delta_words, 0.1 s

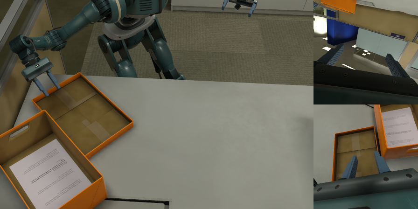R -411 994 903, 52 70 -49, -69 0 -73, 44. L 361 870 1271, -41 7 -91, 91 1 -41, 110. Camera 1193, 1 77 64, 100 -1 0

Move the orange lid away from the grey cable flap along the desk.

R left 36 down 45 near 3 tipaway 6 cw 3 tipleft 5 L right 0
